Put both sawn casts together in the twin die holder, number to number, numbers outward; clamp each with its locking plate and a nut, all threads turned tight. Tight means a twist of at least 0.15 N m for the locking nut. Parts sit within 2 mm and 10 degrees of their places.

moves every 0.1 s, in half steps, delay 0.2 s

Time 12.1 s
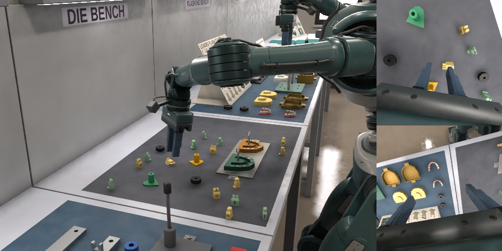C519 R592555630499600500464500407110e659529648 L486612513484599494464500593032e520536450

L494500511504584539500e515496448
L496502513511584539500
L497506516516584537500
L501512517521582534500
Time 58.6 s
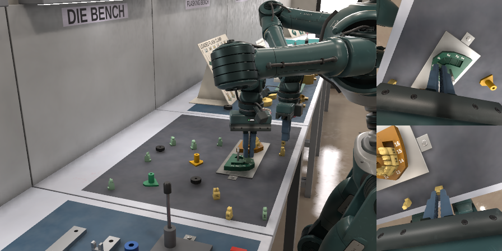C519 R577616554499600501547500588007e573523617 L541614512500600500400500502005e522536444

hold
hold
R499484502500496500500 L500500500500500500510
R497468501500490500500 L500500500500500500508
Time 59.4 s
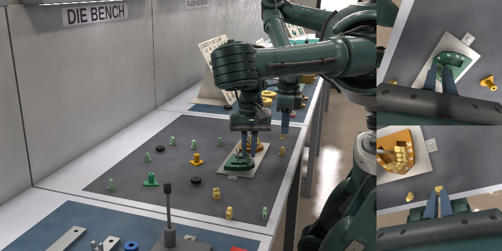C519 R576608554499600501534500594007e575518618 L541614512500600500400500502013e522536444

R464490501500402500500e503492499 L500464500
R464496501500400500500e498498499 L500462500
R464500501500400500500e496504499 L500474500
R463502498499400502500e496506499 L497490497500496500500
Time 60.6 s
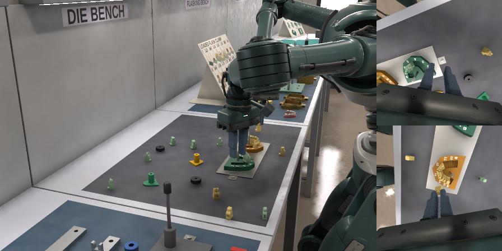C519 R554602554500600500401500484007e575514617 L529606493500600500427500432022e532532423

R470506501500416500500 L446526413498398499500
R477504501500432500500e494506494 L451526419498406499500
R485502500500458500500 L463520440497430501500
R492502499500480500500 L477514461499454502500
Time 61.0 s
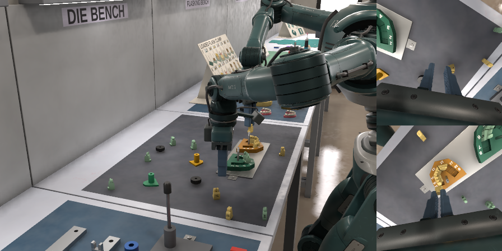C519 R547603554500600500430501428007e574517617 L518610474501600500494500400022e545534409

L489506482499478502500
hold
hold
hold
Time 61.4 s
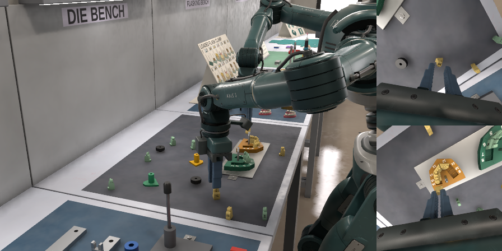C519 R545604554501600501441501419007e573518616 L514612466500600500524500403022e550535405

R502508501 L499506502
R502518501499498502500 L499512502
R500526500 L500518500
R500526500 L500518500
R502524501 L500514500
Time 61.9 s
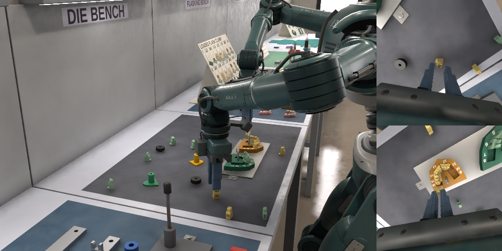C519 R546606554500600500442500419007e573519616 L514614466500600499524499403022e549535405

R503518499 L500510500500500500478
R503512499
R501510498
R500508500
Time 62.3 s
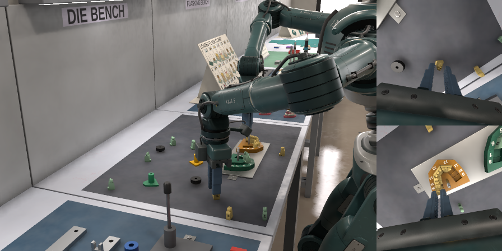C519 R546611554500600500442500419007e572522615 L514617466500600499523499403017e548536406

R500506500
R500504500
R500504500
R500504500
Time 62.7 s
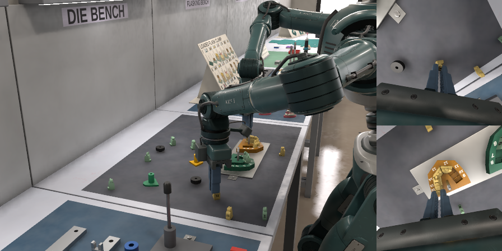C519 R546612554500600500442500419007e571523615 L514617466500600499523499403006e548536406

hold
hold
hold
R500500500500500500510
R500500500500500500506
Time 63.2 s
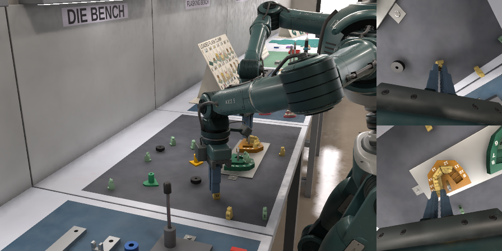C519 R546613554500600500442500419007e571523615 L514617466500600499523499403006e548536406

hold
hold
hold
hold
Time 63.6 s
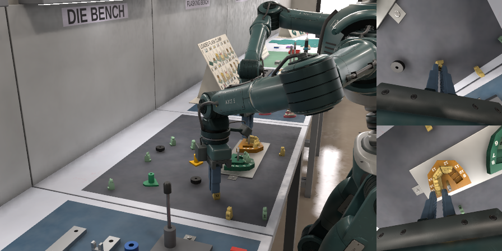C519 R546613554500600500442500419013e571523615 L514617466500600499524499403006e548536406

R500494500
R500484500
R498476499500502500500
R494474500
R473480498500510500500 L503492509500502500500
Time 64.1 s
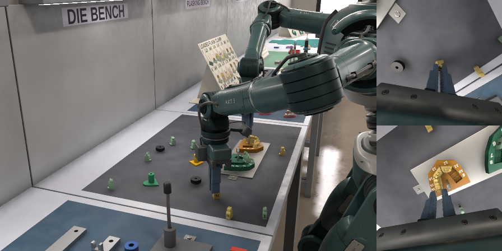C519 R546611554500600500442500419013e572522615 L514617466500600499524499403006e548536406

R441490496500524500500 L511478525500504500500
R406500491501538498500 L525454554500506500500e475486519
R377502490500550500500 L539430586501510498500e458478539
R367506489500554500509 L550424611501512498500e438472562
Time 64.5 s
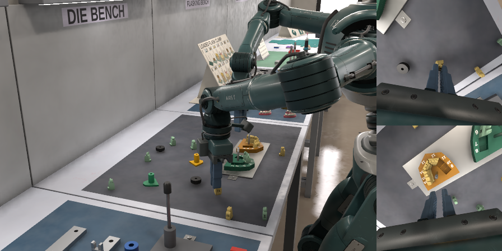C519 R537607554500600500432500426013e571521614 L515614470500600499522499402006e548536406

R366514491500554500500 L555438623500514500500e425474583
R390520490499546502500 L558462626500516500500e422480605
R422518494501532503500 L560486627500516500500e425490621
R457512497501518503500 L561500629500514500500e434496634
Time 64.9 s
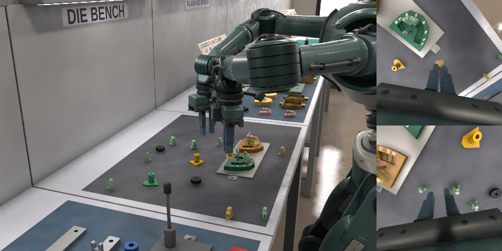C519 R514609551501600500412501453022e563528600 L524600490500600500514500401006e535530418

R481502500 L559504630503514499500e449498645
L558514626503514499500
L556524621502514501500
L545526601502512501500
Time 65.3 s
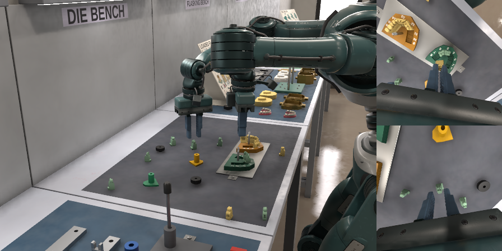C519 R503611550500600500405500467022e561534591 L537599521500600500502500400006e521529446

L530522569502508501500
L515514538503504499500
L506506514
hold
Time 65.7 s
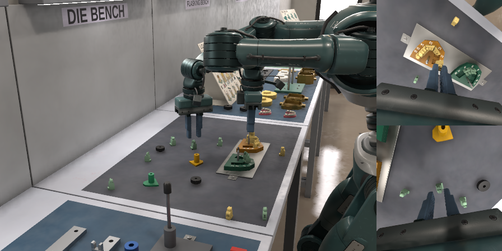C519 R503611550500600500406500467022e561534591 L546604540499600500495500400006e518533471

L500500500
hold
R500504500 L500506500
R498508499500502500500 L499514497497502501500
R498514499 L499522497
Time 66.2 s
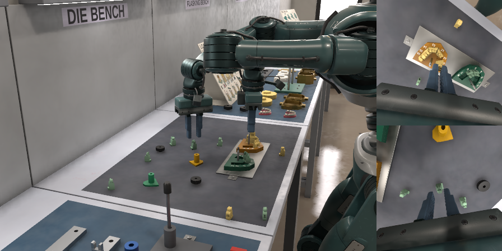C519 R503611550500600500406500467022e561534591 L546604541500600501494501400006e518534473

R500518500 L499526497
R501516498 L501526498e501506504
R501512498 L502522501e501506504
R500508500500500500478 L502514501e501504504
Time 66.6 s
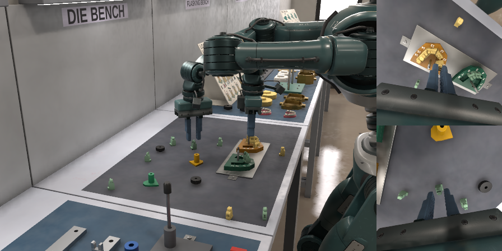C519 R503614550500600500405500468022e561536590 L546608540500600500493500400006e519536473

L502510501e500506500
L500508500
L500506500
L501508498
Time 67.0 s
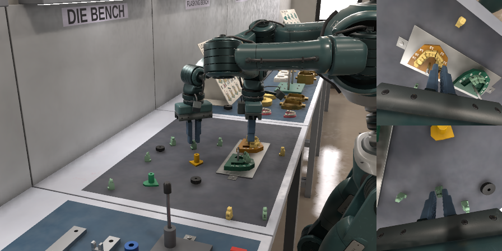C519 R503616550500600500405500468010e561537590 L546612540500600500493500400006e519537474

L500504500
L500504500
hold
hold
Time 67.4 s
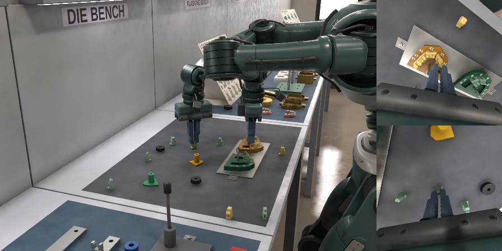C519 R503616550500600500405500468007e561536590 L546613540500600500494500400006e519538474

hold
L500498500500500500510
L500498500500500500507
hold
hold
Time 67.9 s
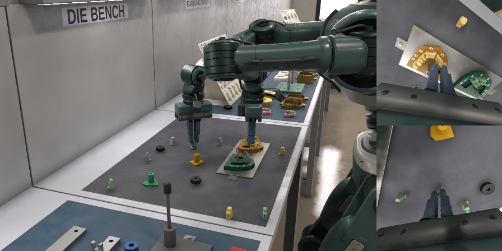C519 R503615550500600500405500468007e561536590 L546614540499600500494500400007e519538474

hold
hold
L500492500
L500478500
L500456500
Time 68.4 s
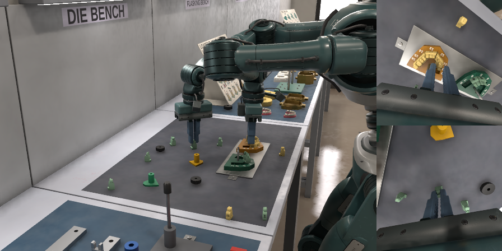C519 R503615550500600500405500468007e561536590 L546613540499600500494500400013e519538474

L500432500
L496426492500498500509
L491442476500496500500
L479468449500492500500e498474434
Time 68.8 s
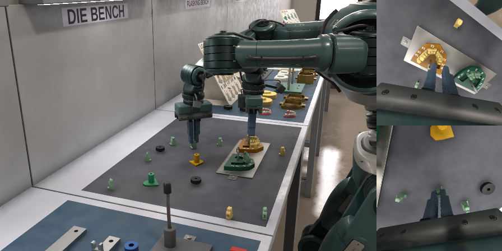C519 R502615550500600500405500468007e561536590 L546607540499600500494500400013e518533473

L464488415500486500500e504484403
L455498391500482500500e513494370
L451500379500480500500e528500356
R506492494500496500500 L448502374498478499500e543502354
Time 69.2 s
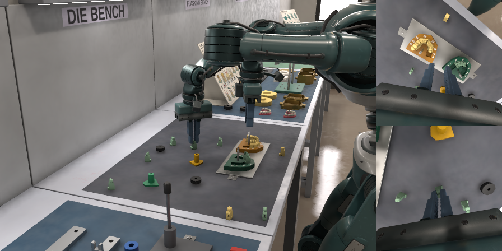C519 R503616550500600500405500468007e561536590 L542596530499600500500500400022e519528460

R518478485500490500500 L446500373498478499500e559506357
R538456466500480500500 L446500373498480499500e572510368
R564438445501468498500e503442509 L449504372498480499500e584510378
R582436430501458498500 L449506372500478500500
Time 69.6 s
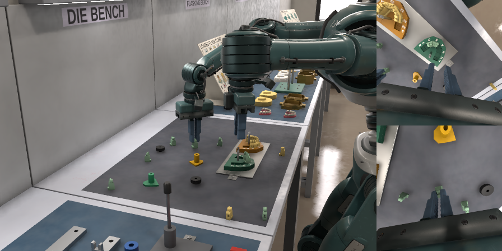C519 R504613549500600500406500465007e561535591 L532596504499600500515500401022e528528430

R591456420499452497500 L446510373500478500500
R593484419499452497500 L448514376498480499500
R586500423500454500500 L450512383498480499500
R573508435500462500500 L460510403497484501500
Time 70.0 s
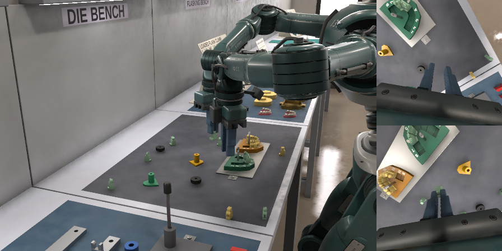C519 R520602535500600500420500440007e562524592 L522598476500600501530500405022e547531407

R553510454499472497500 L472508432499488502500
R527508475499484497500 L483504463
R509506490 L492502485
R503502499
